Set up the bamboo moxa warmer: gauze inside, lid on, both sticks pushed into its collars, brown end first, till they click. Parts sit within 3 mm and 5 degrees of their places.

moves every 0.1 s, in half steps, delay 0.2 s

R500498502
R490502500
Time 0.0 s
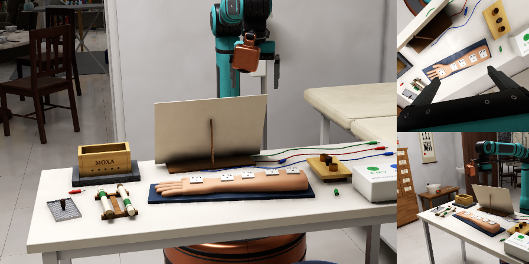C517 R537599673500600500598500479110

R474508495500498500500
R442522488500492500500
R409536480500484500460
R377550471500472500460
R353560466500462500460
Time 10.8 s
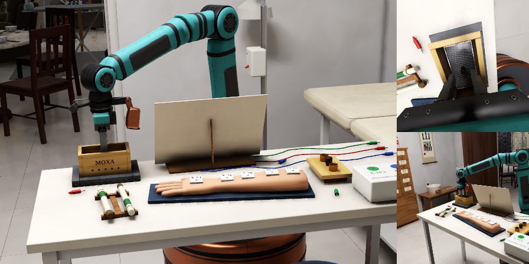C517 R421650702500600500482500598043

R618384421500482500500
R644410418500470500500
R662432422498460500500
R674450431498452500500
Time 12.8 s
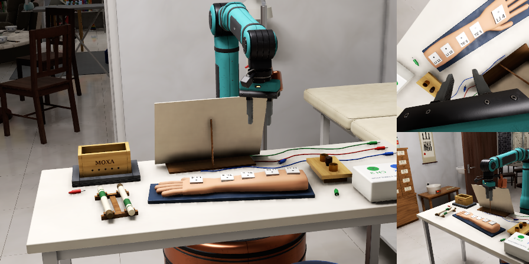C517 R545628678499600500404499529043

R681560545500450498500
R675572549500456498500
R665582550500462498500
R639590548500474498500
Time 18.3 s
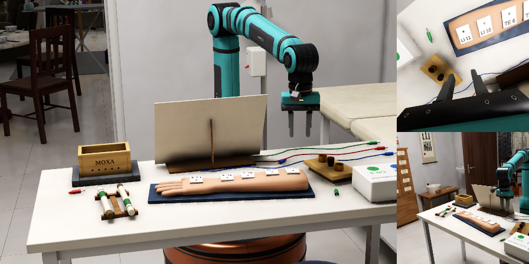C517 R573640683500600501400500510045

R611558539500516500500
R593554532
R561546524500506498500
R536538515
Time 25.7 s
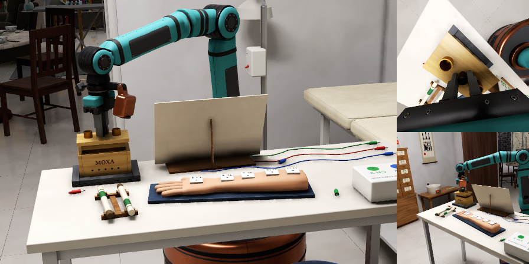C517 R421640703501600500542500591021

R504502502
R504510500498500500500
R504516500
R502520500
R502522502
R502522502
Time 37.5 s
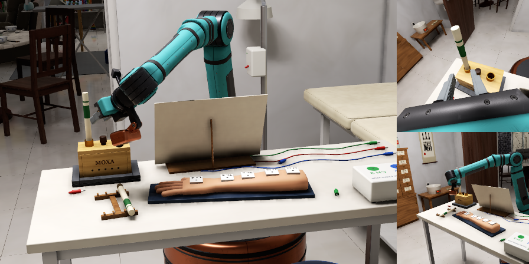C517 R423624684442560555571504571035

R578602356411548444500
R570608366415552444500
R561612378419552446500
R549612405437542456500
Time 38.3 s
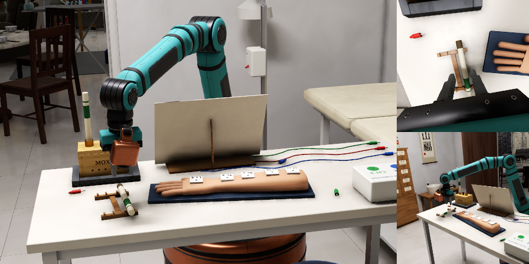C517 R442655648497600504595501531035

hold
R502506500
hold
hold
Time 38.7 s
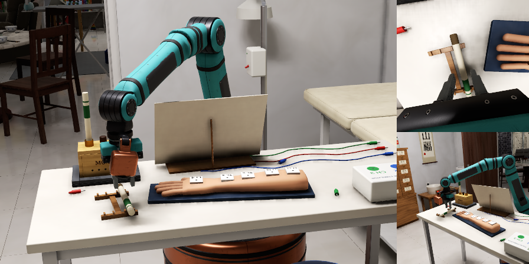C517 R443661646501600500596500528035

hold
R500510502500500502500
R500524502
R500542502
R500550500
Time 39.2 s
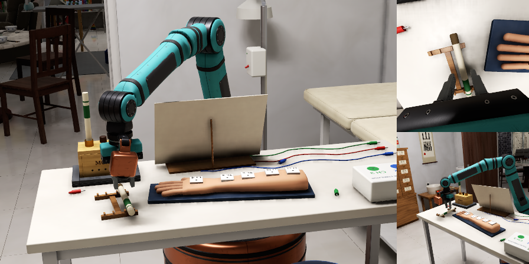C517 R443662646500600500596500528035

R502548500
R502540502
R502526502
hold
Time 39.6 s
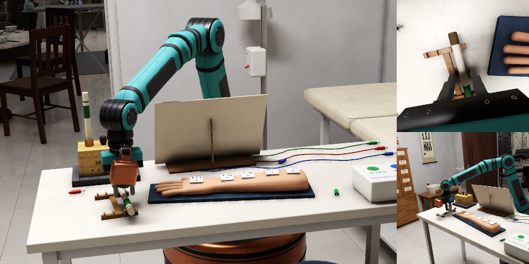C517 R442669646500600500596500528035

hold
R502498502500500500464
hold
hold
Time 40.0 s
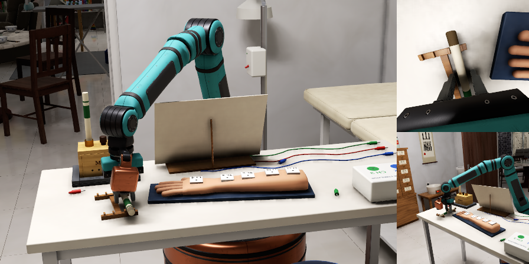C517 R442672646500600500596500528035

hold
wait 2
R502488500
R502476500
R502458502
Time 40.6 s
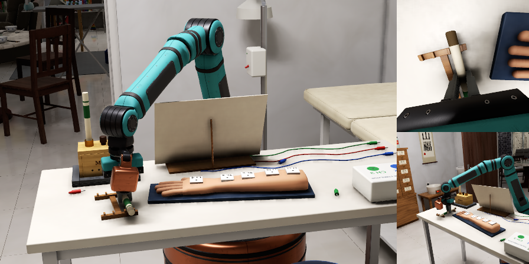C517 R442672646500600500596500528016

R502442506
R505414522494500494500
R511392540488498486500
R518372561471496473500
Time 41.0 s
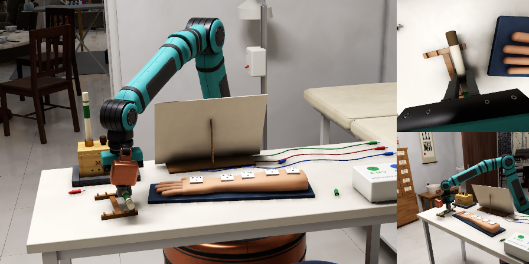C517 R443666647500600500596500528016

R524364577455494463500
R528368583439490460500
R528374587431488462500
R526384583425488466500
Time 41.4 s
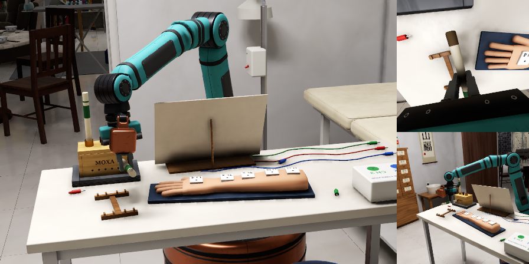C517 R445649655513598486595492531016

R524392583423488468500
R522398583421492468500
R518402585421494466500
R512406586421500466500
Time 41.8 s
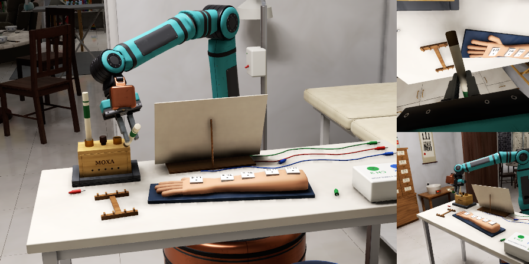C517 R449632668532582452591488541016

R504412588421504466500
R490424592421512470500
R474436593421518474500
R450458593423526480500
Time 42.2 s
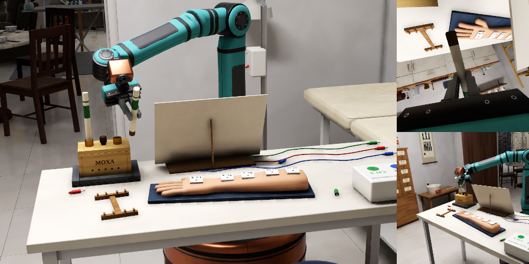C517 R450618680544550425588490546016

R428480590428530486500
R418502582444528491500
R418520570464520495500
R439530548480512497500
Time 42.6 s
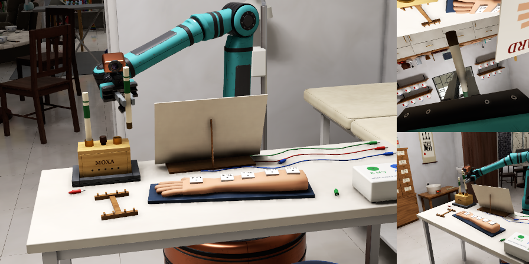C517 R443612694537512408593497537016

R461530529
R482522514
hold
R500504504
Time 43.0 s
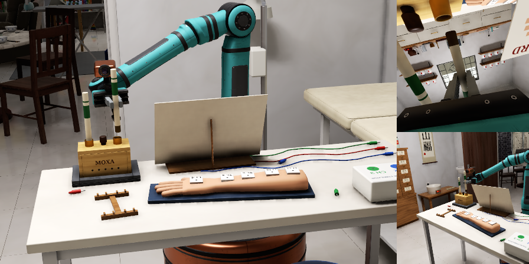C517 R433616702531500405595500531016

hold
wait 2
R502506500
R502514500502500500500
R502520500
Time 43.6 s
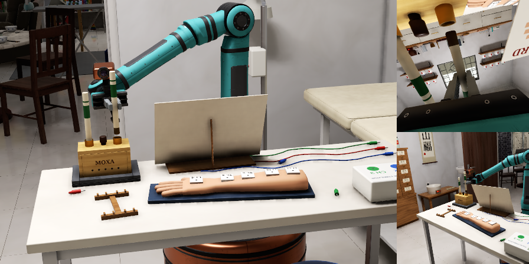C517 R432617702531500405595500531016

R502524502
R504528502
R504536502
R502540502
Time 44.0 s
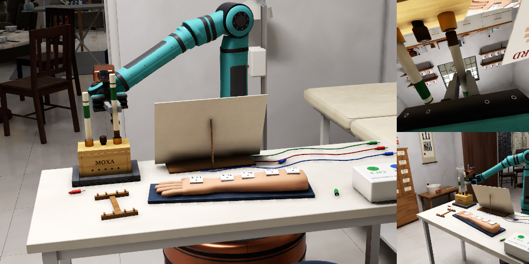C517 R432620702531500405595499531016

R502542502
R502538502
R502532502
R502528500
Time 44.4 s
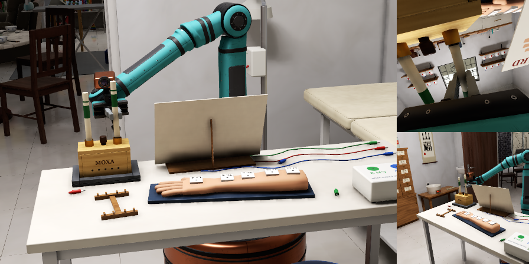C517 R432626702531500405595499531016

R502528500
R502528500
R502524500
R502518500
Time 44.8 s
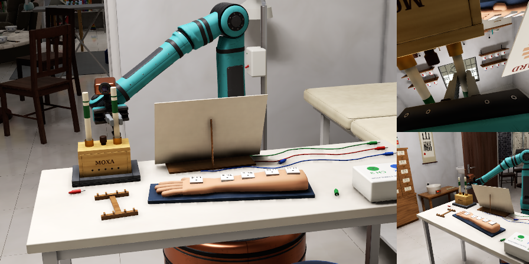C517 R432630702531500405595499531016

hold
hold
hold
R502506502
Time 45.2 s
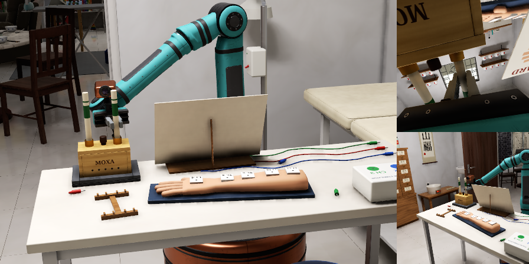C517 R432632702531499405595500531017

R502500502502500500523
hold
R502494502502500502500
hold
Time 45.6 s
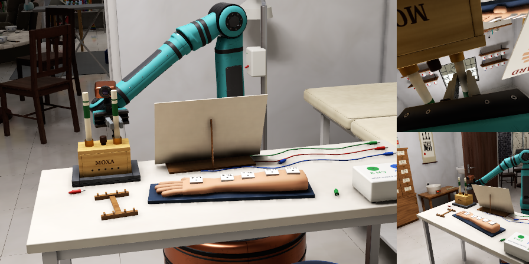C517 R432633702531500405595500531028

hold
hold
hold
R498496518
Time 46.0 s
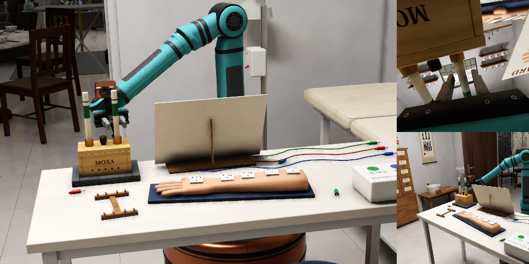C517 R432633702531500405595500531039

R491494538500500500540
R480486571500500500540
R471474595500500500540
R467452607500500500540
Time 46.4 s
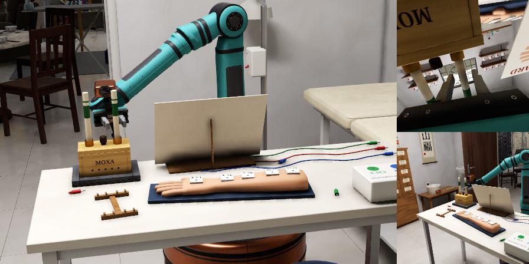C517 R432632705531501405595500531051

R469434605500500500529
R476432585
R484440562
R491460538
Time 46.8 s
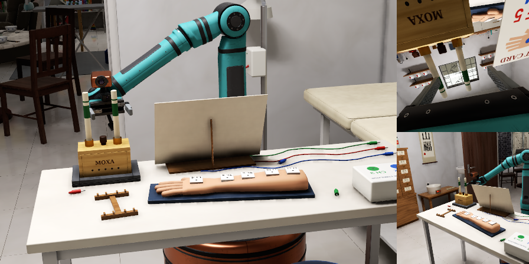C517 R427626720531501405595500531110

hold
hold
hold
hold
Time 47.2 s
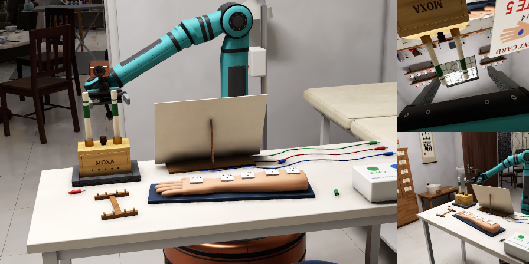C517 R425620726531501405595500531110

hold
hold
hold
hold
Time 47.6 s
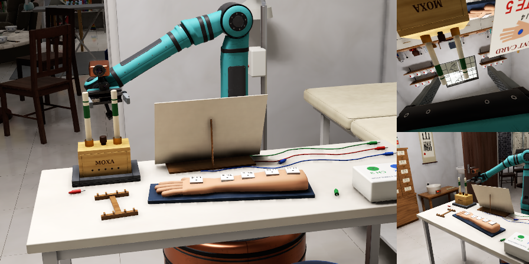C517 R425620726531501405595500531110

hold
hold
hold
hold
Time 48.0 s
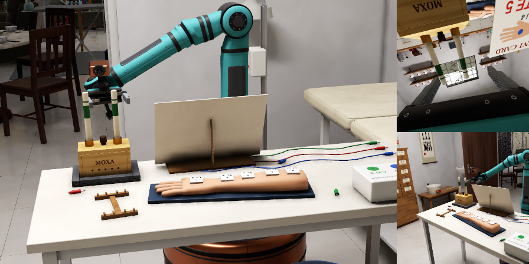C517 R425620726531501405595500531110

done
